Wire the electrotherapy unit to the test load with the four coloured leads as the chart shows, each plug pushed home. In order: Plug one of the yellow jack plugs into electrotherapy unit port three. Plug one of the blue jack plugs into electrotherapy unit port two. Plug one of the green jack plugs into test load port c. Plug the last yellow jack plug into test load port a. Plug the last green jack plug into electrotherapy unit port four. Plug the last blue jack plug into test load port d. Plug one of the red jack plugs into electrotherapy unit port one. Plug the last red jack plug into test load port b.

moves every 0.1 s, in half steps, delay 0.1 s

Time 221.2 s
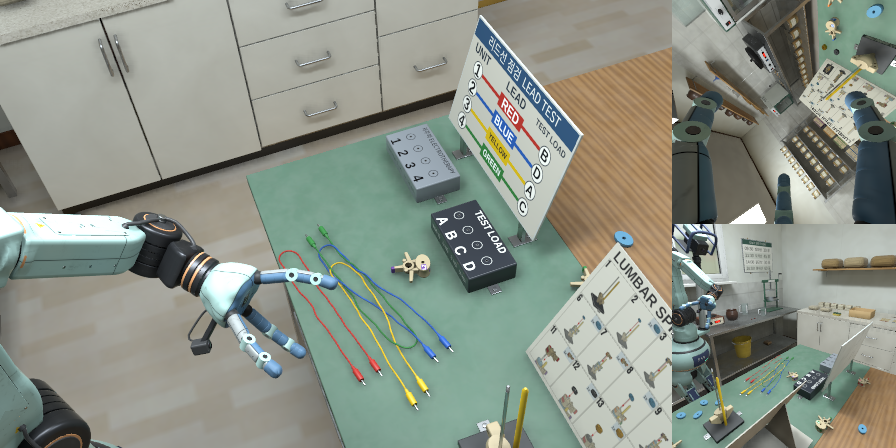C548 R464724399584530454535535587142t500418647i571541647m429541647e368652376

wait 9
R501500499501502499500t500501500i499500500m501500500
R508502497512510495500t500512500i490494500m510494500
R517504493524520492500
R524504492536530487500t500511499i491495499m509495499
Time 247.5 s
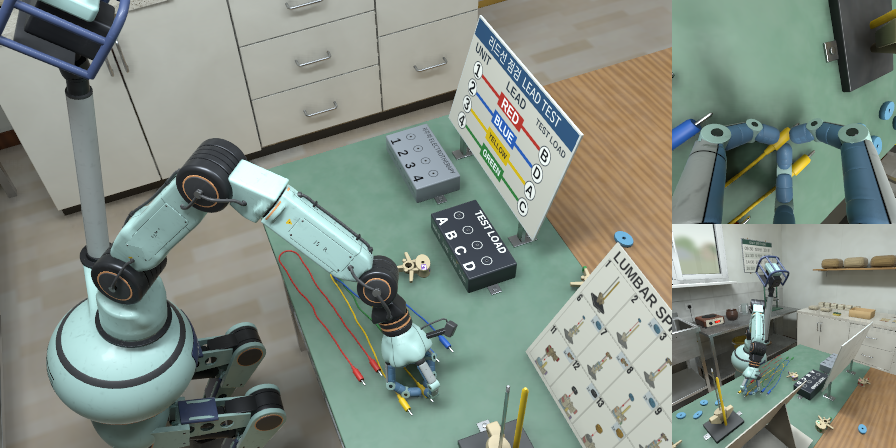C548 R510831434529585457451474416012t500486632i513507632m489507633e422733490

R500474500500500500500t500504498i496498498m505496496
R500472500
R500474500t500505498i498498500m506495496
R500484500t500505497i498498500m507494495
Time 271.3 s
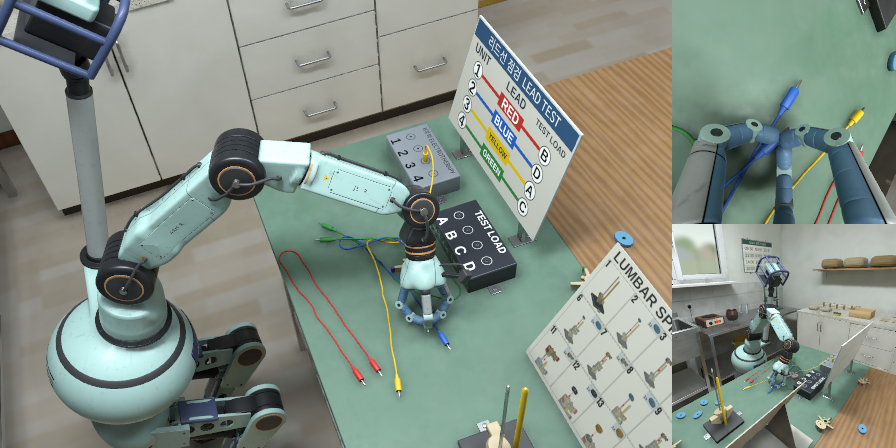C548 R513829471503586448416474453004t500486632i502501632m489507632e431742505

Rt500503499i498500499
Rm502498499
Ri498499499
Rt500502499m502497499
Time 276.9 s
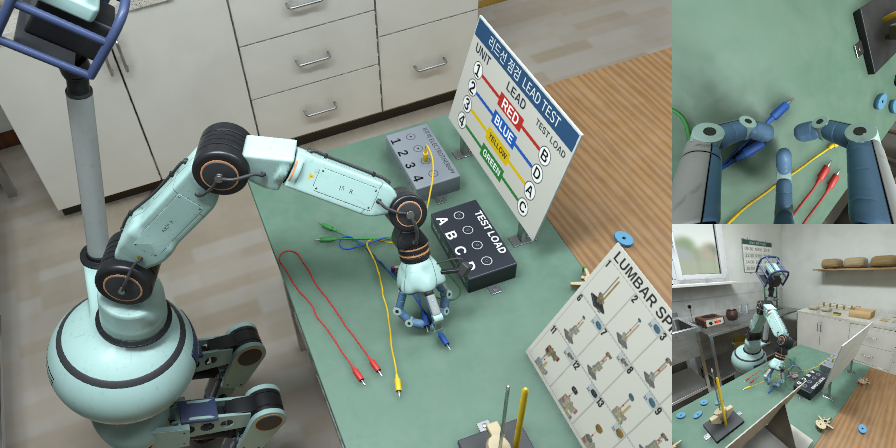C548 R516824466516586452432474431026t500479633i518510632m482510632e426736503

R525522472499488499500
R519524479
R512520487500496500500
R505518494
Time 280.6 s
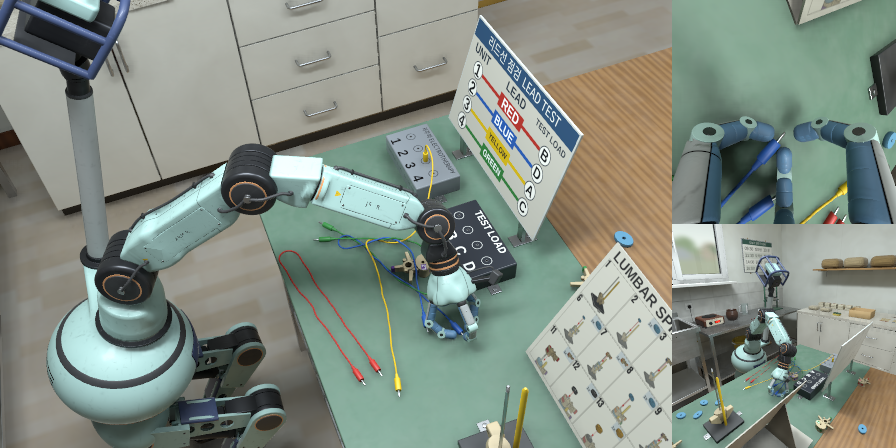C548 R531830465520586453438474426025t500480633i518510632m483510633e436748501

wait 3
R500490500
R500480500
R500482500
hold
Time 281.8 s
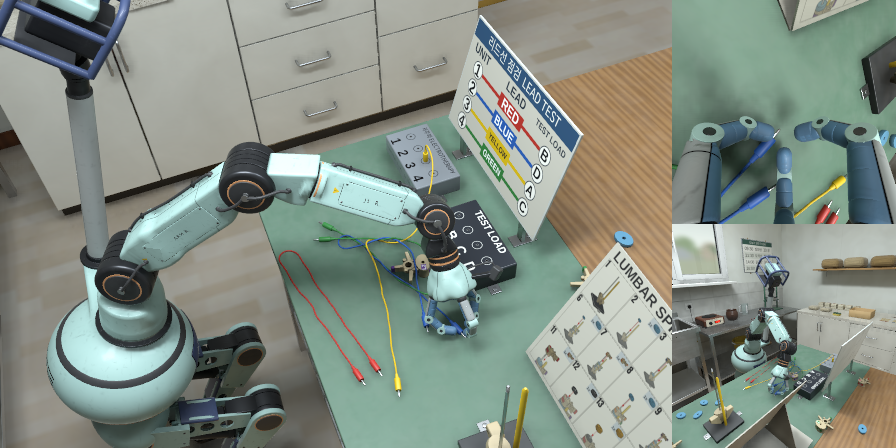C548 R531825465520586453438474426025t500480633i518510632m483510633e435746501

R460462539500516500500
R451470545500520500500
R450478547500520500500
R454490542500518500500
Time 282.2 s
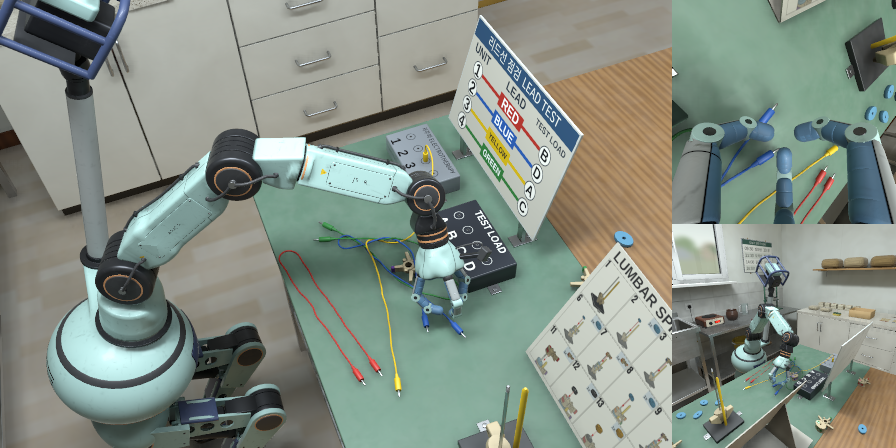C548 R523816471516586451430475433025t500480633i518510632m483510633e430740504

R459500536500514500500
R466508529500512500500
R474512523499510501500
R484512515500508503500
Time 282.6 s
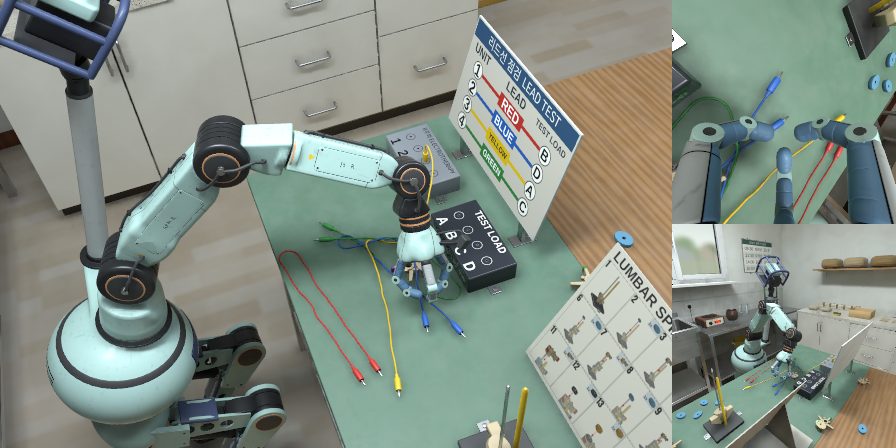C548 R514816479511586449423475441025t500480633i518510632m483510633e425735508

R491508510501506501500
R495504506
hold
hold
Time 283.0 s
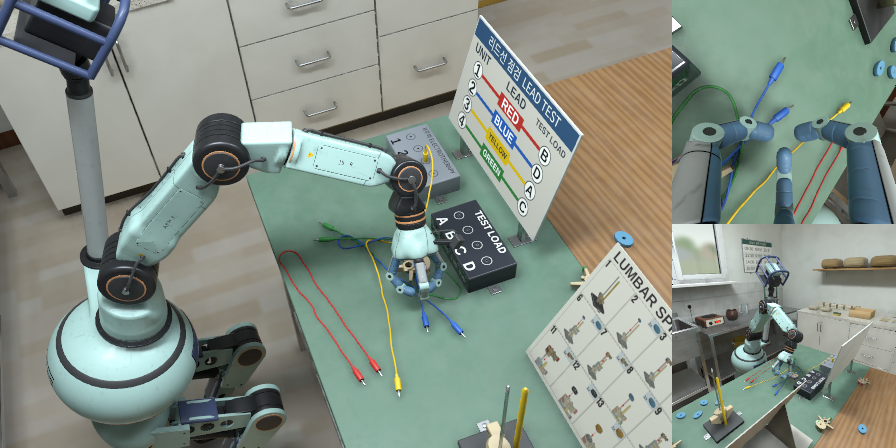C548 R511818482508586449421475445025t500480633i518510632m483510633e424735509

hold
hold
R503516484
R504532471500502500500
R504540469499504501500
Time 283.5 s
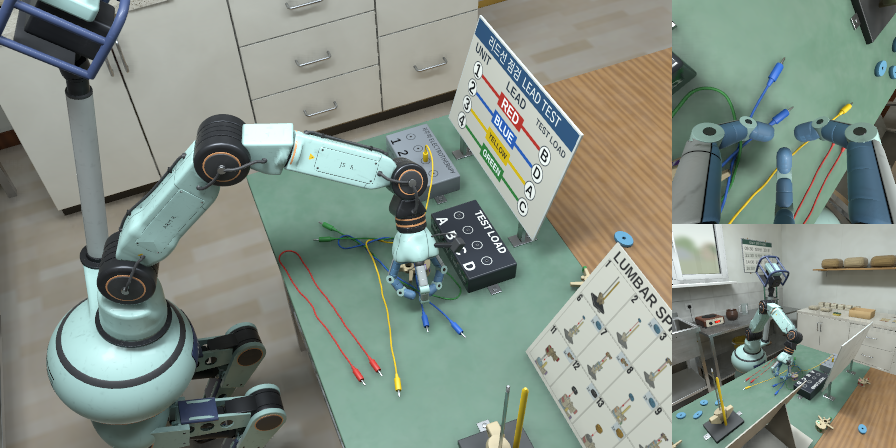C548 R511820479508586449420475445025t500480633i518510632m483510633e425735508

R504538474
R502534480500502500500
R501532487
R503524494
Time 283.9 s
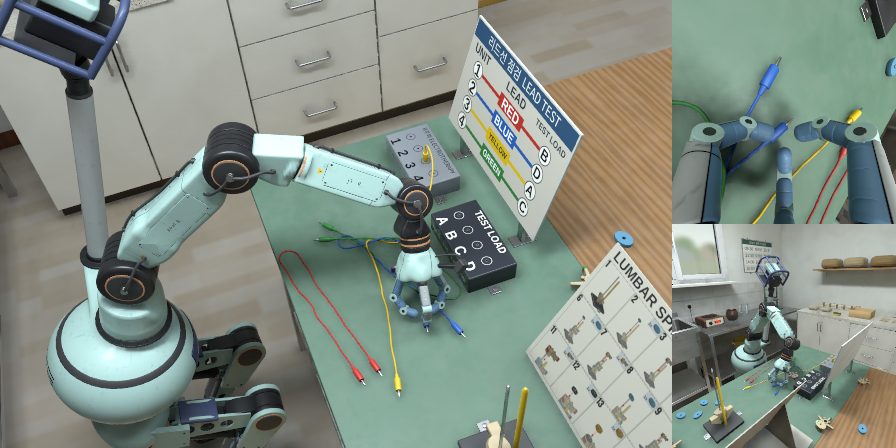C548 R512828474506586449419474447025t500480633i518510632m483510633e429739506

R501516499
R500510500
hold
Rt500499500
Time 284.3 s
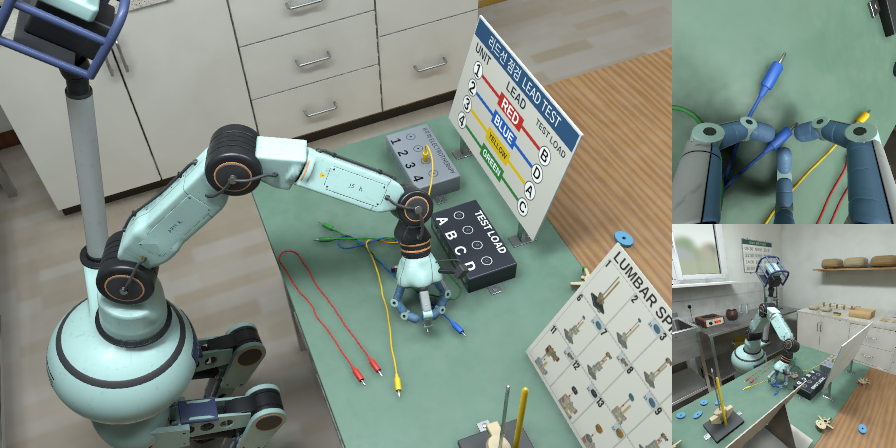C548 R512830474507586449419475447024t500480632i518510632m483511633e430740506

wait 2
Rt500498501
R499506499t500504501i496498500m504497500
R499508499
R498512496i496498500m504497500
R498514496t500504500i496497500m505497500
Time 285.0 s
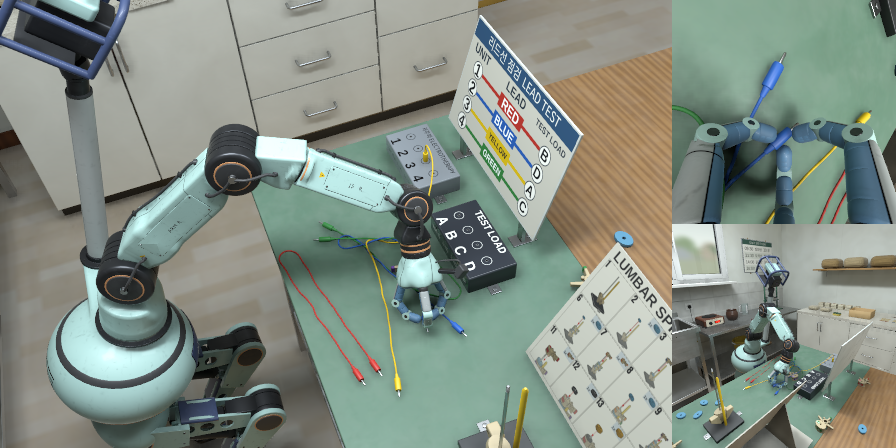C548 R512831474507586449419475447018t500483632i515509632m486508633e430740506

R497514497t500504500i496497500m504497500
R497514497t500504500i496497500m504497500
Rt500503498i495497497m504497497
R497506497t500503498i494497497m505496496
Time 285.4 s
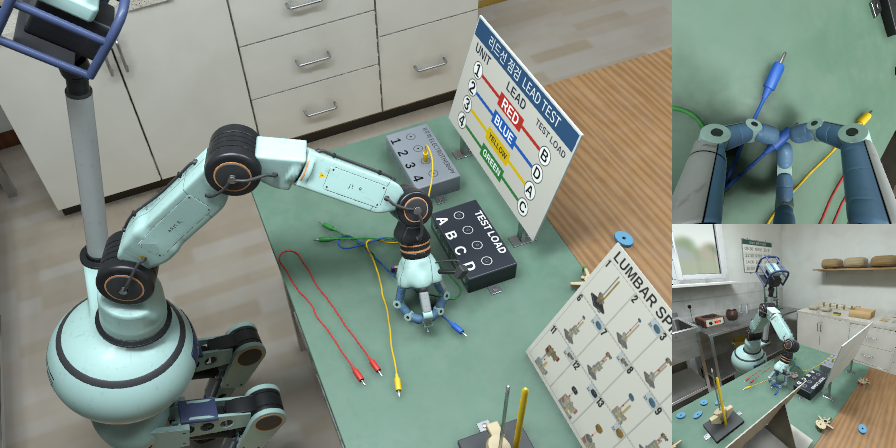C548 R512831474507586449419475447013t500485633i514507633m489507633e430740506

R497498497
R499488499t500504498i493497497m505496496
R499478499i495498498m506496496
R500472500t500505497i496498498m507495495
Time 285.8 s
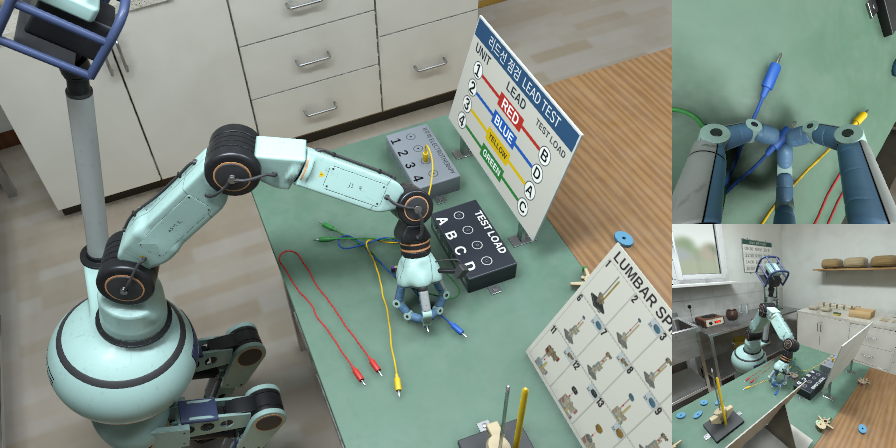C548 R512829474506586449419474447009t500485632i509505630m490507633e429740506

R500472500t500506497i496498498
R500482500i496498497m508494493
Rt500507496i496498497
Ri496497497m509493492
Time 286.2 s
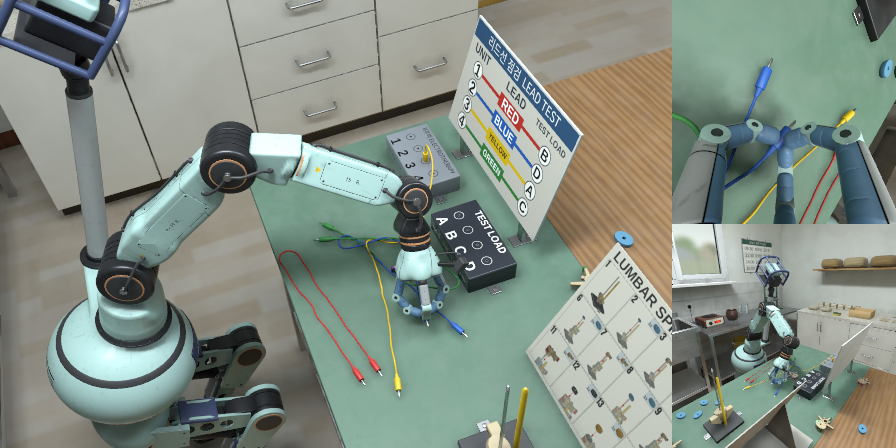C548 R512824474506586449419474447007t500486633i507504628m490508633e428738506

hold
Rt500507495i505503507m510491491
Ri505503507
Ri502502505
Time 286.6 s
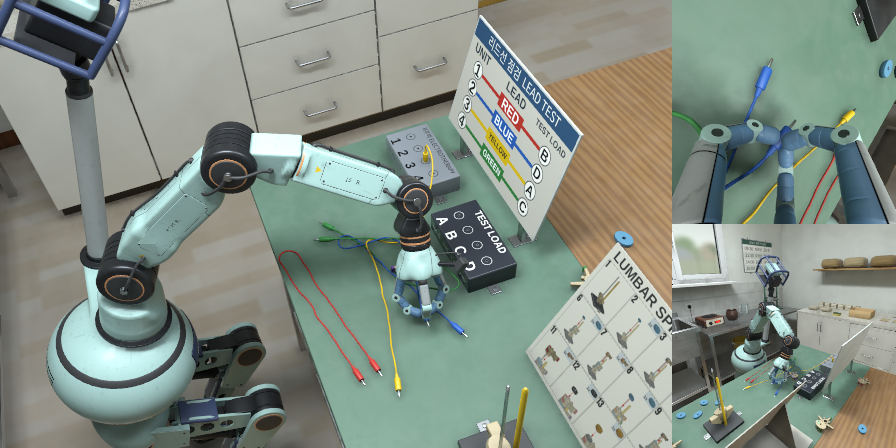C548 R512824474506586449419474447006t500486633i506503628m491508633e428738506

Ri499501504
R500500500500498500500i495499502
Ri492498501
Ri491498501
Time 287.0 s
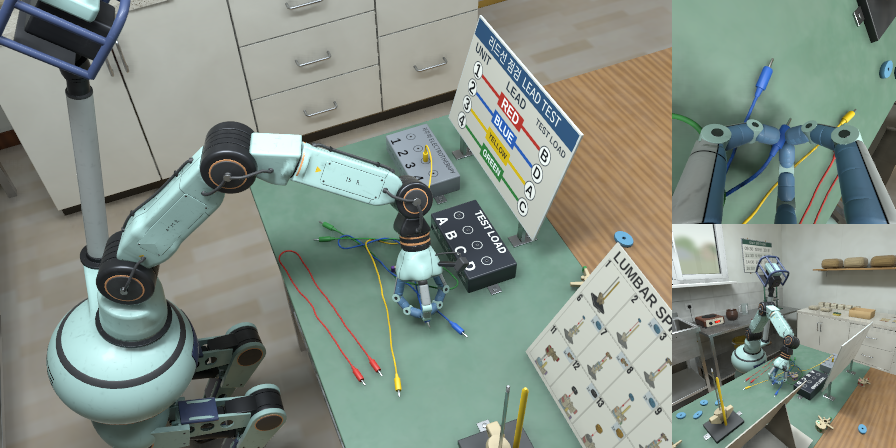C548 R512824474507586449420474446007t500486633i508505635m492509633e428738506

hold
hold
hold
Ri513505507
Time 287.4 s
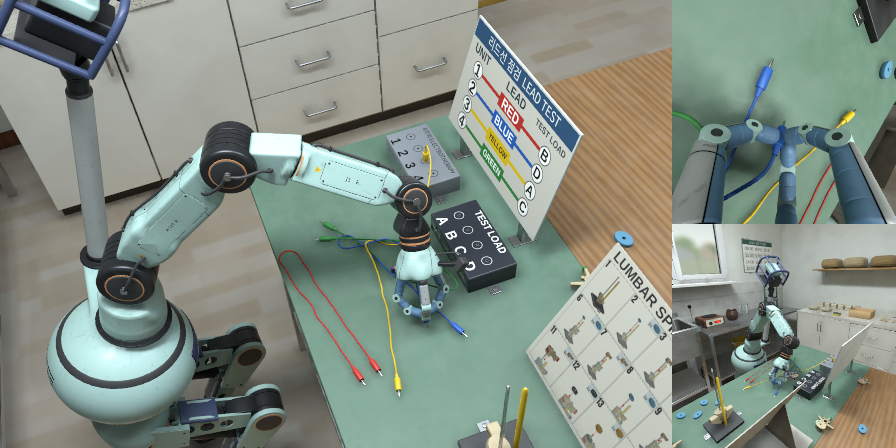C548 R512824474507586449420474446005t500486633i505504637m494509632e428738506

Ri517506508
Ri517506508
Ri506503504
Ri495498501
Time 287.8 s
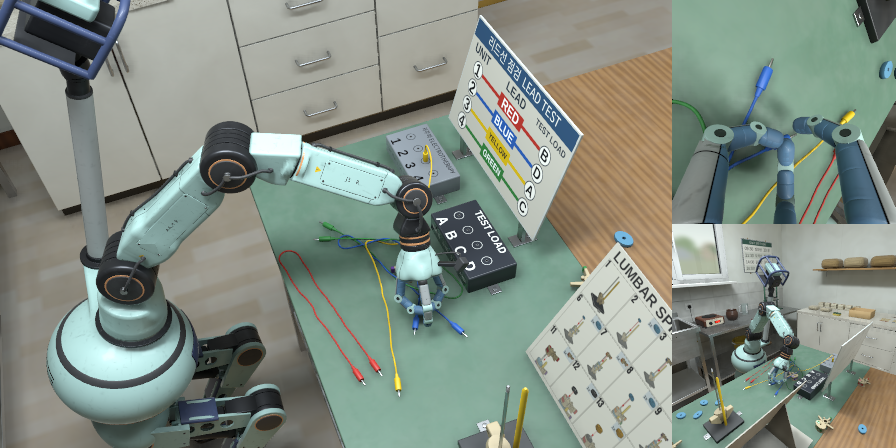C548 R512824474507586449420474446008t500490629i521510645m498503627e428738506

Ri491497501
Rt500500499i492497499m499497498
R497494506500504500500t500489504i501502487m484507506
R491486513500512500500
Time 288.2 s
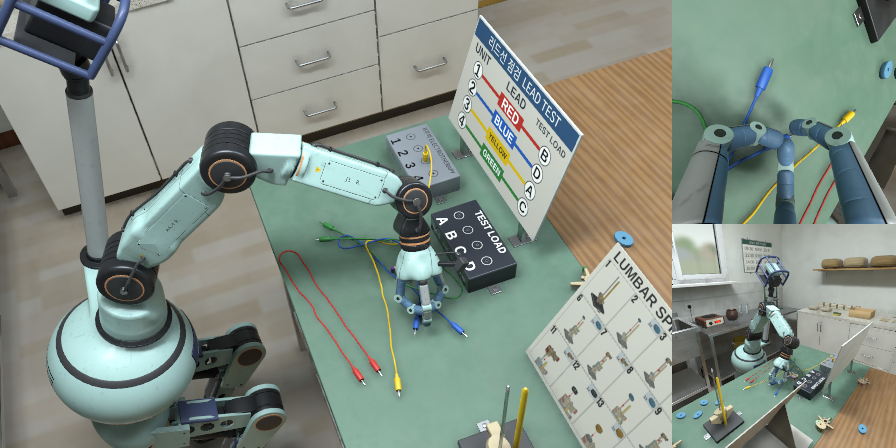C548 R512824474506586449420474447003t500490629i513507646m498503627e428738506

R487480521500516500500t500491503m486507505
R486476522500516500500
R488478519500514500500i502501499
R489482515500512500500
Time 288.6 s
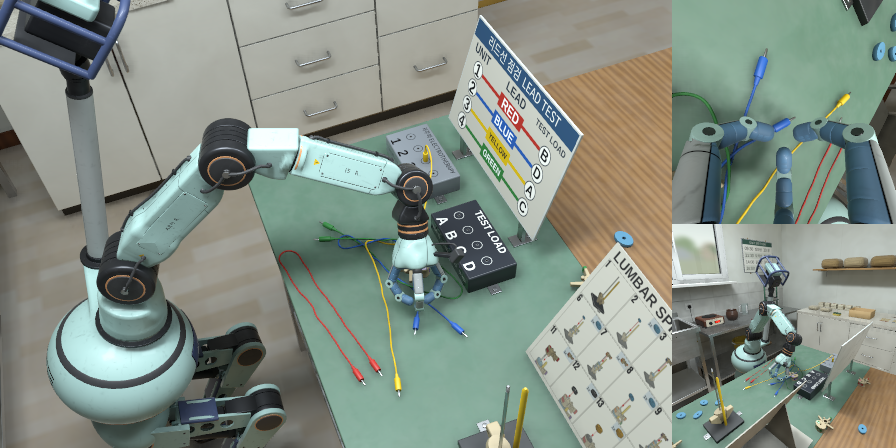C548 R509819478500586448414474457024t500479633i517510633m483510632e427737508

R492486512500508500500
R493490510500506500500
R497494506500504500500
R499498501
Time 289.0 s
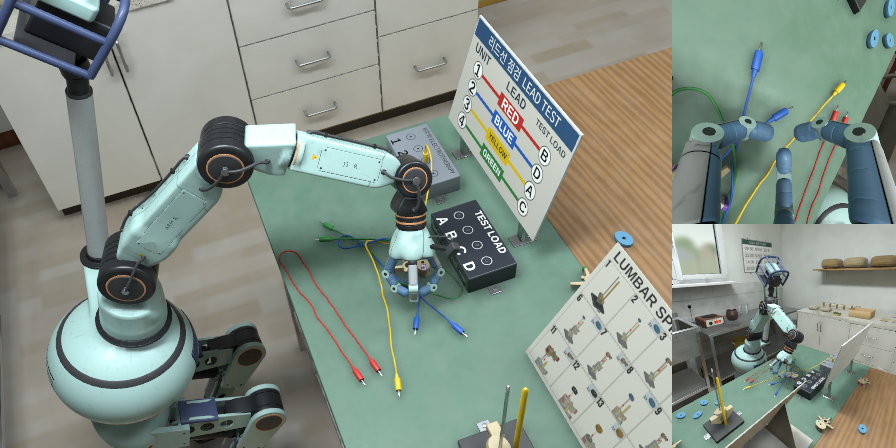C548 R507817480498586448412474461025t500479633i518510633m482510632e426737508

hold
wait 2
R499516486500504500500
R500532470500506500500
R500540467501506501500
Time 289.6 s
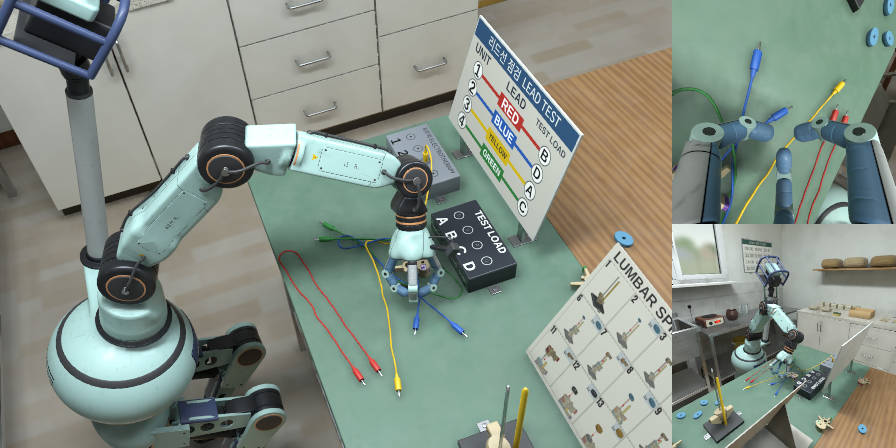C548 R507819478497586448411474463025t500479633i518510633m482510632e428738507

R498542472
R499538480500504500500
R501532487
R501526493
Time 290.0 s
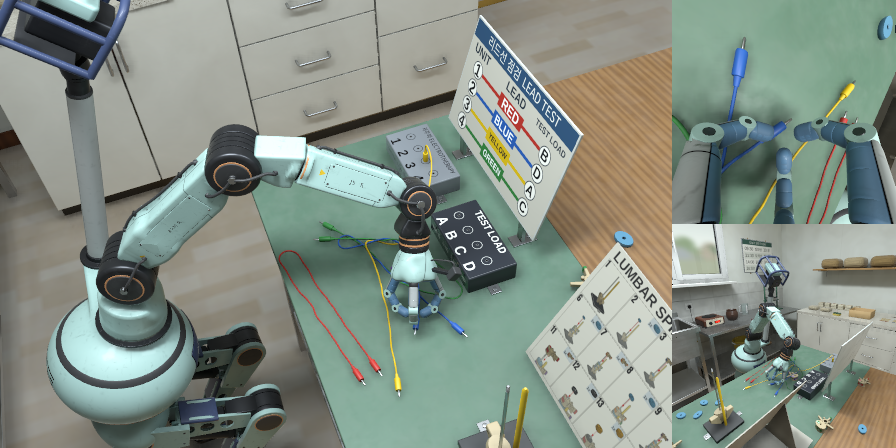C548 R507827473495586449410474465025t500479633i518510633m482510632e430740506

R500518497
hold
hold
hold
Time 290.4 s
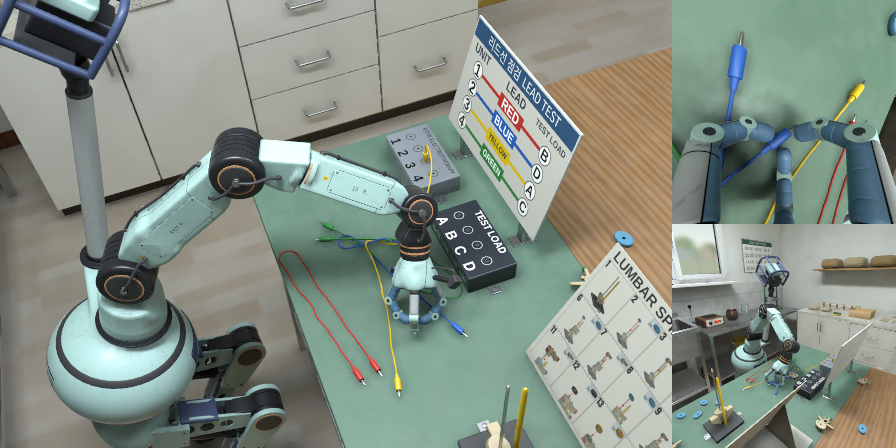C548 R507830472495586449410474466025t500480632i518510633m483510632e431741505

R501506499500502500500t500505501i496497500m504498501
R503510500
R501510499i496497500
R500512497t500504500i495497500m504497500
